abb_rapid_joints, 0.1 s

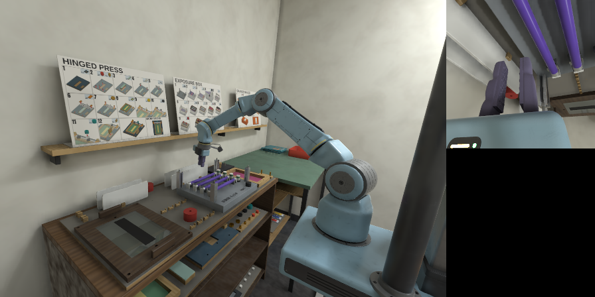R joints 17 53 21 71 -37 62 -82, 711 -72 942, 11 0 -99, -95 31 -10, 17. Torso joints 541. Base. Camera 61 704 1254, 54 -81 -21, -82 -57 6
MoveAbsJ [17.4,53.0,21.1,71.4,-37.0,62.0,-82.4], vmax, fine, tool0;
g_MoveTo 16.9;
Set_torso [540.9];
Set_base [0.0,0.0,0.0];

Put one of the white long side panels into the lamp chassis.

MoveAbsJ [15.9,57.4,23.2,63.3,-40.8,66.0,-95.9], vmax, fine, tool0;
Set_base [0.0,0.2,0.0];
